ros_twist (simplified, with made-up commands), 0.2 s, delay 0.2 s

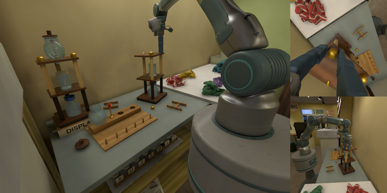R 689 -11 356, 0 -1 -100, -91 42 0, 34. Base. Camera -227 411 453, 87 -27 -41, -32 -95 -6

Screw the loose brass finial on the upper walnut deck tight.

twist: {linear: {x: 0.009, y: -0.030, z: 0.004}, angular: {x: 0.00, y: 0.01, z: 2.09}}
gripper: {position: 0.034}
cmd_vel: {linear: {x: 0.000, y: 0.000}, angular: {z: 0.00}}
